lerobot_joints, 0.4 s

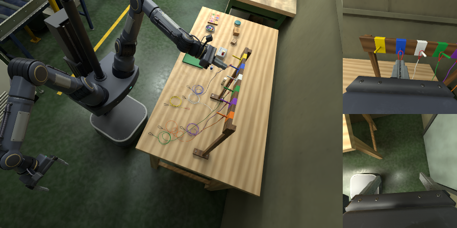R joints 28 8 -39 84 18 66 -79, 306 -598 224, 34 3 -94, 10 -99 0, 110. L joints -28 22 -20 81 -83 24 75, 687 232 435, 94 19 -27, 20 -98 -1, 1. Torso joints 458. Camera 729 -442 1080, -17 42 -89, 85 53 9
{"right_j1.pos": 27.6, "right_j2.pos": 8.3, "right_j3.pos": -39.0, "right_j4.pos": 84.0, "right_j5.pos": 17.7, "right_j6.pos": 65.8, "right_j7.pos": -78.6, "right_grip.pos": 100, "left_j1.pos": -28.0, "left_j2.pos": 22.3, "left_j3.pos": -19.8, "left_j4.pos": 81.1, "left_j5.pos": -82.9, "left_j6.pos": 23.8, "left_j7.pos": 75.1, "left_grip.pos": 1, "t1.pos": 457.9}

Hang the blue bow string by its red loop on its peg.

{"right_j1.pos": 27.6, "right_j2.pos": 8.3, "right_j3.pos": -39.1, "right_j4.pos": 84.1, "right_j5.pos": 17.7, "right_j6.pos": 65.8, "right_j7.pos": -78.6, "right_grip.pos": 100, "left_j1.pos": -24.5, "left_j2.pos": 27.0, "left_j3.pos": -18.8, "left_j4.pos": 75.2, "left_j5.pos": -78.6, "left_j6.pos": 22.2, "left_j7.pos": 71.3, "left_grip.pos": 18, "t1.pos": 457.9}
